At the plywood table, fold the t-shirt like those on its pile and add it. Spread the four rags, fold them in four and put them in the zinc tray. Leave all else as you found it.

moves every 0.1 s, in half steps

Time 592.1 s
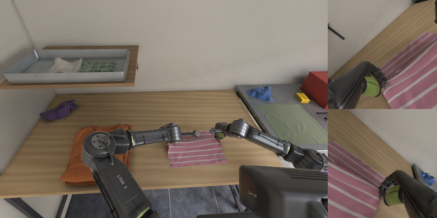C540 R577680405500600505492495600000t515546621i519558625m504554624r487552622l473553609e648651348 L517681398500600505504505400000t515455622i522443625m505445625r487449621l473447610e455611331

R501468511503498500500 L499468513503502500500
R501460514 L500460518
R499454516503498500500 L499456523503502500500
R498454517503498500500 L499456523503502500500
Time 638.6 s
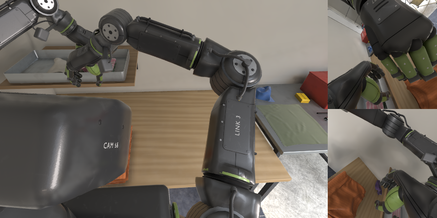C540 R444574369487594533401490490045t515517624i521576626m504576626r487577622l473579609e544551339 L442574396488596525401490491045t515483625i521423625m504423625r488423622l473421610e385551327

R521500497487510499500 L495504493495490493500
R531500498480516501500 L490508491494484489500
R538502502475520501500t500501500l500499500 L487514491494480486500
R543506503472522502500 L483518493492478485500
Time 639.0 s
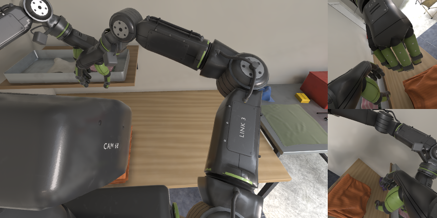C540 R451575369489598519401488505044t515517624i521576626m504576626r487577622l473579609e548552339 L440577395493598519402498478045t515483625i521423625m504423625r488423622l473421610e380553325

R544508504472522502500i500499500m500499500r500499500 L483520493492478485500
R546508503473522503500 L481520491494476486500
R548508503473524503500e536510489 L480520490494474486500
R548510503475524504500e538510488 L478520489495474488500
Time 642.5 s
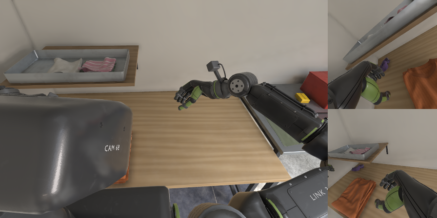C540 R518598377430571489485500599038t515520624i521573626m504574626r487574622l473576609e601580297 L390620380495598517529517406045t515483625i521423625m504423625r488423622l473421610e345569293

hold
hold
R498502496 L500502497
R498510496e500508500 L500510497e502508504
R500520497e499520501 L500520497e502520504
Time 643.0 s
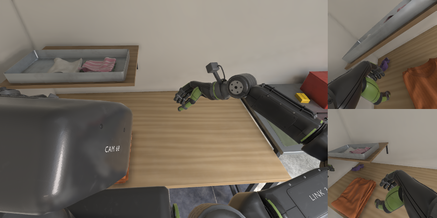C540 R518600377430571489485500599038t515520624i521573626m504574626r487574622l473576609e601581297 L390622380495599516529517406045t515483625i521423625m504423625r488423622l473421610e345569293

R500532500e500530500 L500532497e502532504
R500540497e500534500 L499540499e502536504
R500536497e500532500 L499536499e503534503
R500534497e499536501 L500534497e503536503
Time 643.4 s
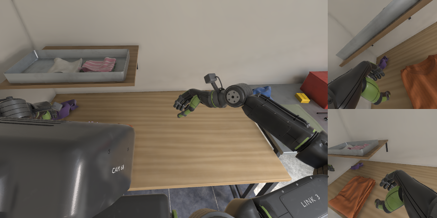C540 R518608377430571489485500599038t515520624i521573626m504574626r487574622l473576609e601588297 L390630380495599517529517406045t515483625i521423625m504423625r488423622l473421610e345576293

R499536499e499540501 L500536497e502540504
R499536499e499538501 L500534497e502538504
R499532499e500534500 L500532500e501534501
R500534497e500538500 L499536499e501538501
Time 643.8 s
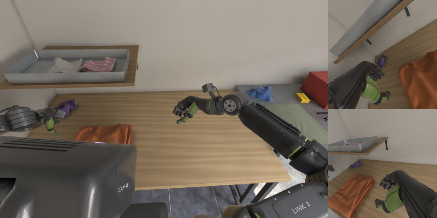C540 R518616377430571489485500599038t515520624i521573626m504574626r487574622l473576609e601596297 L390639380495599517529517406045t515483625i521423625m504423625r488423622l473421610e345584294

R500536497e500538500 L500538497e501540501
R500538497e500540500 L500536497e501540501
R500538497e500542500 L500538497e501540501
R501540499e500540500 L499538499e501540501
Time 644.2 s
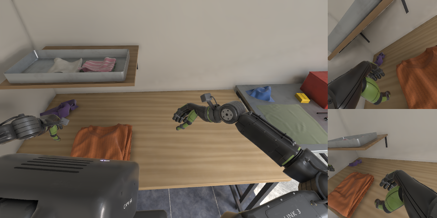C540 R518625377430571489485500599038t515520624i521573626m504574626r487574622l473576609e601605297 L390647380495599516529517406045t515483625i521423625m504423625r488423622l473421610e345593293

R501538499e500540500 L499538499e500542503
R499530499e499534501 L501530499e501536501
R499534499e500536500 L500534497e501536501
R500536497e500538500 L500538497e501538501
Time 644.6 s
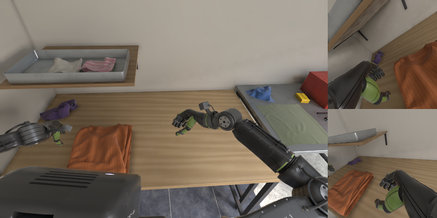C540 R518633377430571489485500599038t515520624i521573626m504574626r487574622l473576609e601613297 L390656380495599516529517406045t515483625i521423625m504423625r488423622l473421610e345601294

R500536497e501540499 L500538497e501538501
R500532497e500538500 L500532497e501538501
R500526497e500534500 L500524497e501534499
R501514499e500524500 L499514499e501524499
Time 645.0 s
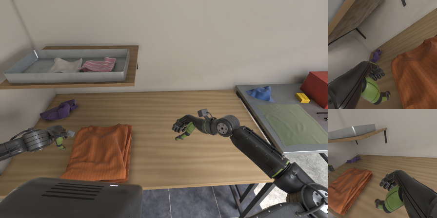C540 R518640377430571489485500599038t515520624i521573626m504574626r487574622l473576609e601621297 L390662380495598517529517406045t515483625i521423625m504423625r488423622l473421610e345609293

hold
R499498499
hold
hold
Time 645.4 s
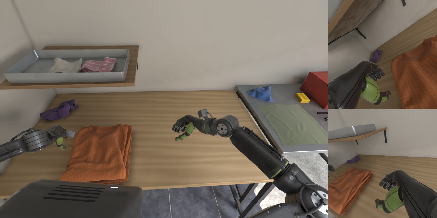C540 R518640377430571489485500599038t515520624i521573626m504574626r487574622l473576609e601622297 L390662380495598517529517406045t515483625i521423625m504423625r488423622l473421610e345611293

hold
B502499500
B511496500
B525492500
B537487499
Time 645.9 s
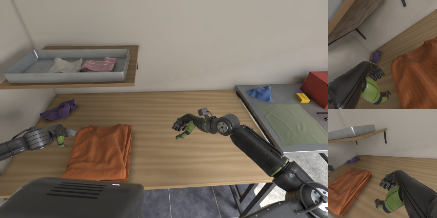C540 R519639380430571490485499599038t515520624i521573626m504574626r487574622l473576609e602622302 L391662383495598517529518406045t515483625i521423625m504423625r488423622l473421610e347611298

B547483499
B553481499
B556481499
B553482499
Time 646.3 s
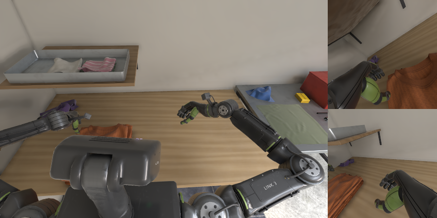C540 R526640404430571489485500599038t515520624i521573626m504574626r487574622l473576609e608622324 L398663408495599516529517406045t515483625i521423625m504423625r488423622l473421610e353611321

B547484499
B538486500
B527490500
B513495500
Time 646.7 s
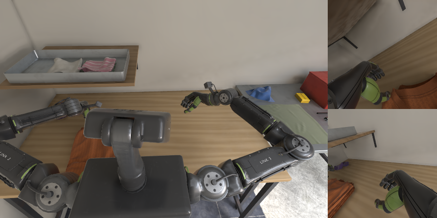C540 R532641422430571489485500599038t515520624i521573626m504574626r487574622l473576609e614622341 L403663425495599516529517406045t515483625i521423625m504423625r488423622l473421610e358611338

hold
hold
hold
hold
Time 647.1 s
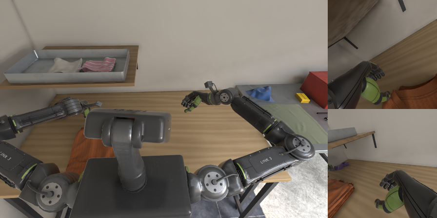C540 R531640421430571490485499599038t515520624i521573626m504574626r487574622l473576609e614622342 L403662425495598517529518406045t515483625i521423625m504423625r488423622l473421610e358611339

hold
hold
hold
hold
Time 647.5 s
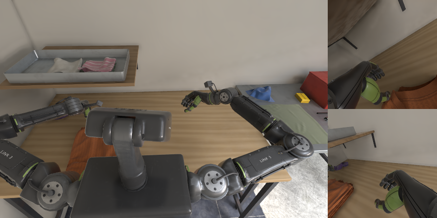C540 R532640422430571489485500599038t515520624i521573626m504574626r487574622l473576609e614622342 L403663426495599516529517406045t515483625i521423625m504423625r488423622l473421610e358611339

L489502501
L476506508501498501500
L462512512501496501500
L453514514503494500500
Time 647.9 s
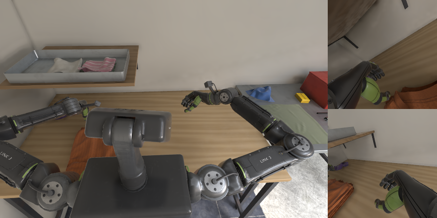C540 R532640422430571490485500599038t515520624i521573626m504574626r487574622l473576609e614622342 L399664427494598517530518406045t515483625i521423625m504423625r488423622l473421610e358612338

L447514517504494501500
L447514517
L449514519501496501500
L447514517501494501500
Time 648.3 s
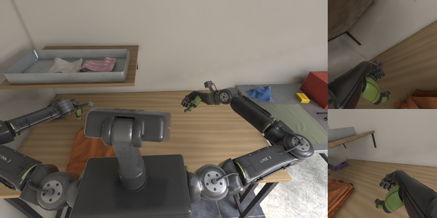C540 R532640422430571490485500599038t515520624i521573626m504574626r487574622l473576609e614622342 L388668432493598518533519408045t515483625i521423625m504423625r488423622l473421610e356616336

L449514516503494500500
L447512517503496500500
L446512516501496501500
L446510516501496501500
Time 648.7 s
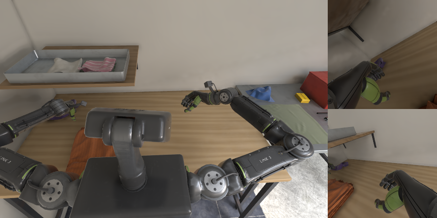C540 R532640422430571490485500599038t515520624i521573626m504574626r487574622l473576609e614622342 L376671436492598519536521409045t515483625i521423625m504423625r488423622l473421610e355618335

L449512516501496501500
L450510514500496500500
L458508511
L469504507
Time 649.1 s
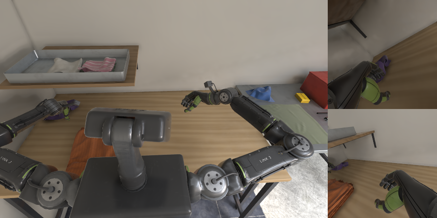C540 R532640422430571490485500599038t515520624i521573626m504574626r487574622l473576609e614622342 L366674439492598519539520410045t515483625i521423625m504423625r488423622l473421610e355620335

L483500504501498501500
hold
hold
hold
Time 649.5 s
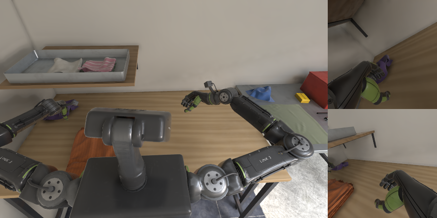C540 R532640422430571490485500599038t515520624i521573626m504574626r487574622l473576609e614622342 L363674440491598519539521410045t515483625i521423625m504423625r488423622l473421610e355620336

hold
hold
L493498493
L482498487
L472498480
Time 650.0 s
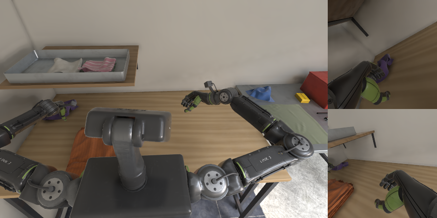C540 R532640422430571490485500599038t515520624i521573626m504574626r487574622l473576609e614622342 L361674439491598519539521410045t515483625i521423625m504423625r488423622l473421610e355620334

L466498475503500500500
L462496474504500501500
L459496477
L459498480501500501500
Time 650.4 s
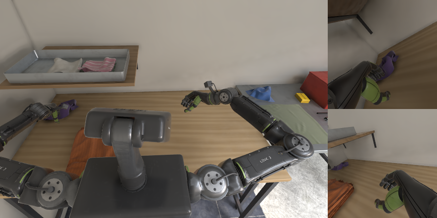C540 R531640422430571490485500599038t515520624i521573626m504574626r487574622l473576609e614622342 L352674434491597521539523411045t515483625i521423625m504423625r488423622l473421610e352623327

L459498480501500501500
L458498481503500503500
L458498484
L458500484503502500500
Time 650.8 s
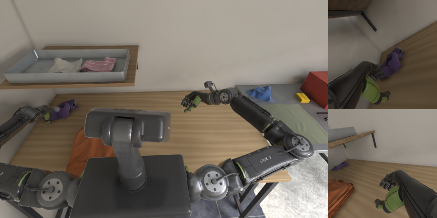C540 R531640422430571490485500599038t515520624i521573626m504574626r487574622l473576609e614622342 L343674431490597523539525411045t515483625i521423625m504423625r488423622l473421610e351626322

L457500486504502501500
L455502487503502503500
L457502488501504501500
L465502491501504501500
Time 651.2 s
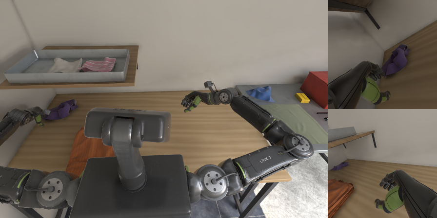C540 R531640422430571490485500599038t515520624i521573626m504574626r487574622l473576609e614622342 L333675428490596525536527411045t515483625i521423625m504423625r488423622l473421610e351627319

L476502494
L489500498501500501500
hold
L501496499
hold
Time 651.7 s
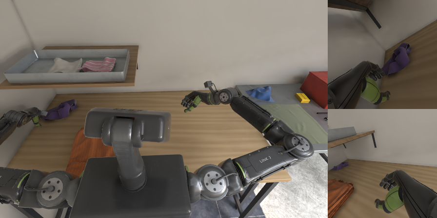C540 R531640422430571490485500599038t515520624i521573626m504574626r487574622l473576609e614622342 L331675428489596525536528411045t515483625i521423625m504423625r488423622l473421610e351628318

L500498500
L502502504504502501500
L503506505509504502500
L503512511514504505500
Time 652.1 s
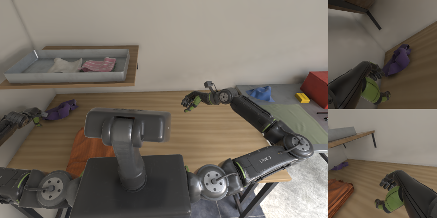C540 R531640422430571490485500599038t515520624i521573626m504574626r487574622l473576609e614622342 L331676429489595530534532411045t515483625i521423625m504423625r488423622l473421610e351628318

L504516514519506506500t500499500i500501500m500501500r500501500
L507518517519506506500
L504518517519506506500t500498500l500501500
L504516520520506507500t500499500
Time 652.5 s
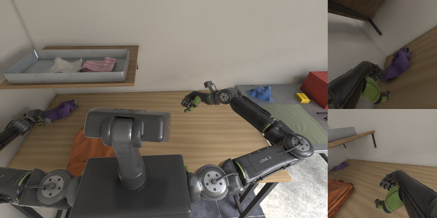C540 R531640422430571490485500599038t515520624i521573626m504574626r487574622l473576609e614622342 L331680434486589544528546416042t515482625i521424625m504424625r488424622l473422610e351629318

L502516518519506509500
L504516520517508507500
L503514521517508505500
L501512523514506505500
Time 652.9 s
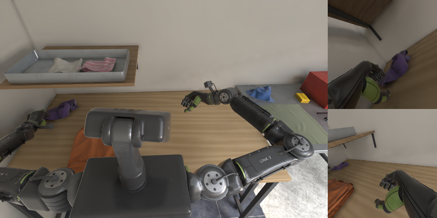C540 R531640422430571490485500599038t515520624i521573626m504574626r487574622l473576609e614622342 L332684439485582555522558421042t515481625i521424625m504424625r488424622l473422610e351633321

L500510521511504502500
L501506523511504502500
L498506520510504504500
L497506516
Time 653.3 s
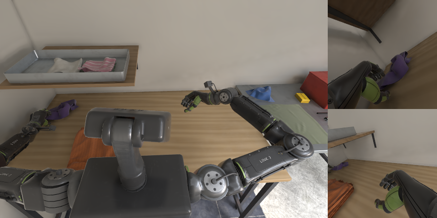C540 R531640422430571490485500599038t515520624i521573626m504574626r487574622l473576609e614622342 L332686444485577562518563425042t515481625i521424625m504424625r488424622l473422610e352640325

L495502512504500501500
L499498507
hold
hold
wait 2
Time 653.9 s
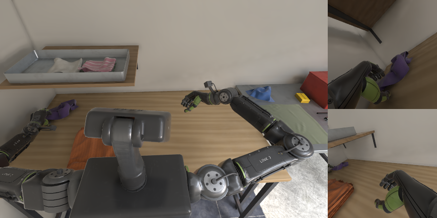C540 R531640422430571490485500599038t515520624i521573626m504574626r487574622l473576609e614622342 L331687445485576563518565426042t515481625i521424625m504424625r488424622l473422610e353642326

hold
L503496500
hold
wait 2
L496498499
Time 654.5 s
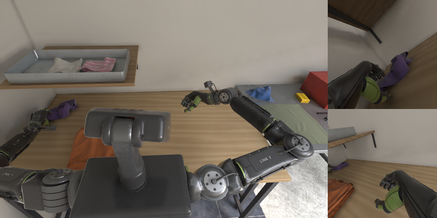C540 R531640422430571490485500599038t515520624i521573626m504574626r487574622l473576609e614622342 L331686446485576563518565426042t515481625i521424625m504424625r488424622l473422610e353642326

L489498501
L483498504
L483500507
L485500511
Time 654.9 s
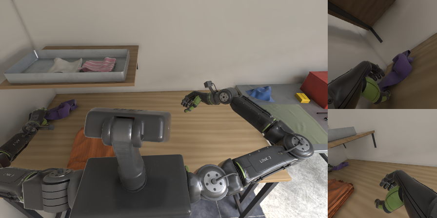C540 R531640422430571490485500599038t515520624i521573626m504574626r487574622l473576609e614622342 L328687447485576563518565426042t515481625i521424625m504424625r488424622l473422610e353645327

L487500515
L493498517500500500500
L498498517
L498496517t500501500
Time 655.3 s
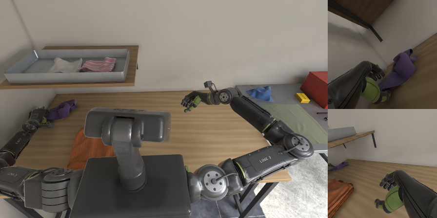C540 R531640422430571490485500599038t515520624i521573626m504574626r487574622l473576609e614622342 L326687450485577563518564426042t515481625i521424625m504424625r488424622l473422610e355648331

L498498517
L501498517
L501498517
L501496514
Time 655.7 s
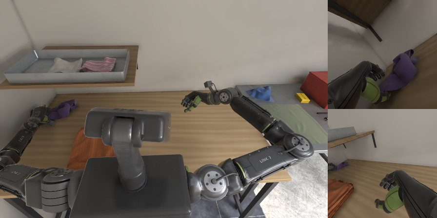C540 R531640422430571490485500599038t515520624i521573626m504574626r487574622l473576609e614622342 L326687454485577563518564426042t515481624i521424625m504424625r488424622l473422610e357650335

L500496508
L500498503
hold
hold
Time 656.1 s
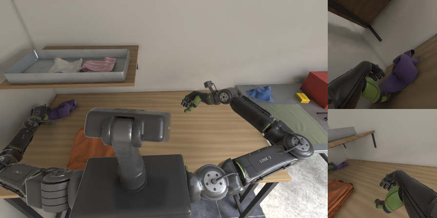C540 R531640422430571490485500599038t515520624i521573626m504574626r487574622l473576609e614622342 L326687456485576563518564426042t515482624i521424625m504424625r488424622l473422610e358651337

Lt500499500r500504500l500503500
L503498497t500494499i500503500m500501500r500506500l500505500
L502500494t501484497i500508499m500504499
Lt501482496i499510498m500505499l500503500
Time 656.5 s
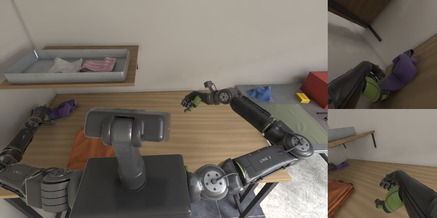C540 R531640422430571490485500599038t515520624i521573626m504574626r487574622l473576609e614622342 L326688455485577563518564426028t516471623i521430625m504427625r488429622l473427610e357651336

L501500496t502477493i499513497m500508498r499503500l500504500
L501500496t499505502i500502501m500503501r499504500l500504500
Lm500502501
L501498496t499510505i501499502m500502502r500504500l500504500
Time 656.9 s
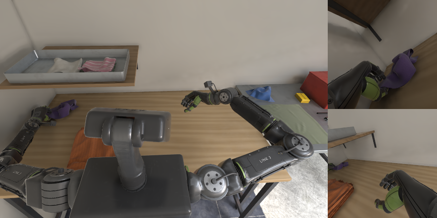C540 R531640422430571490485500599038t515520624i521573626m504574626r487574622l473576609e614622342 L326688455485576563518564426022t515470623i521434625m504432625r487433622l473431610e357651336

L502498494m500504500
L502500494t500497500i500504500m500505500r500504500l500504500
L501500496i500502500m500501500r500506500l500506500
L501500496t501490497i499505498m500502499
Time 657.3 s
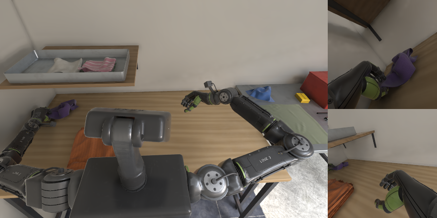C540 R531640422430571490485500599038t515520624i521573626m504574626r487574622l473576609e614622342 L326689454485576563518564426016t515468624i521438625m504436625r487439622l472437610e357651335

L502498494t502482494i499509497m500504498
L502498494t503475490i499513495m500507497
L501500496t502479491i500511496m500506498
L501500496i500511496m500504499r500501500l500501500
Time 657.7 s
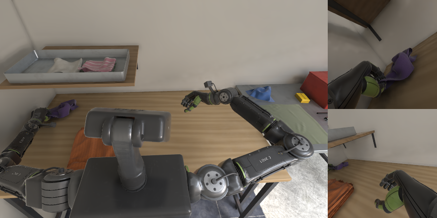C540 R531640422430571490485500599038t515520624i521573626m504574626r487574622l473576609e614622342 L326689453485577563518564426000t516453620i521442624m504442623r487441622l473439610e357652334

L503500497t502485493i500513496m500503500r500502500l500502500
L503498497t502485492i499514495m500503499r500503500l500503500
Lt502485492m500504499
L501498496t502484492i498515494r500503500l500502500
